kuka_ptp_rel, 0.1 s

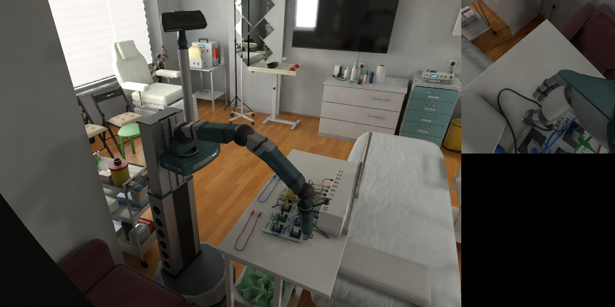R joints -4 73 57 44 86, 729 78 915, 1 60 -80, 18 -79 -59, 30, tips 15 24 124, 21 69 125, 4 69 125. Torso joints 796. Base. Camera 1026 -962 1915, -51 71 -49, 82 57 -3

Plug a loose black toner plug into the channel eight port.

GRIP(27.7)
SET_thumb({thumb_x -0.1, thumb_y 2.6, thumb_z 0.0})
SET_index({index_x 0.1, index_y -2.0, index_z 0.3})
SET_middle({middle_x 0.0, middle_y -2.1, middle_z 0.0})
